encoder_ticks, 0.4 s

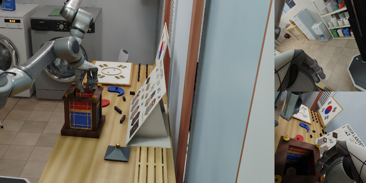R joints 45 44 -59 124 48 -64 22, 542 -48 227, 1 -1 -100, 51 86 0, 26, tips 15 30 134, 26 72 136, 7 72 135, -11 44 71. L joints 80 58 -89 130 106 -44 -44, 424 72 262, 0 1 -100, 50 87 1, 26, tips 15 -29 134, 25 -72 135, 7 -72 135, -11 -43 71. Torso joints 851. Base. Camera 848 -1397 842, -6 91 -41, 100 9 4
2559,2551,1380,3456,2593,1317,2298,26,15,30,134,26,72,136,7,72,135,-11,44,71,2959,2702,1036,3532,3256,1548,1552,26,15,-29,134,25,-72,135,7,-72,135,-11,-43,71,851,0,0,2048

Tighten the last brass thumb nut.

2639,2591,1352,3417,2893,1388,1929,26,15,30,134,26,72,136,7,71,135,-11,43,71,2919,2752,996,3583,2906,1659,2029,26,15,-30,134,25,-72,135,7,-72,135,-11,-43,71,851,0,0,2048
